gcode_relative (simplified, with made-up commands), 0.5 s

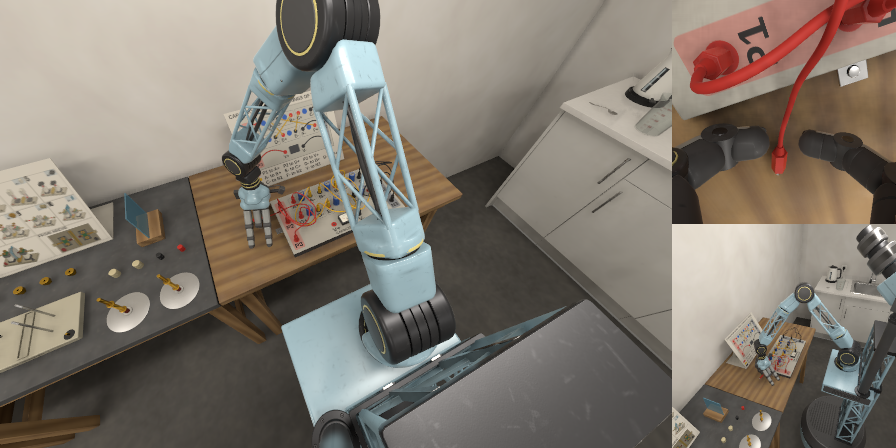R 616 185 15, -6 2 -100, -94 33 7, 23, tips 0 -24 158, 30 123 158, 0 22 160, -30 124 158. Base. Camera 4 173 790, 51 -24 -83, -43 -90 0

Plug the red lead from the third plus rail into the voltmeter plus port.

G91 G1 X0.3 Y0.1 Z-5.6
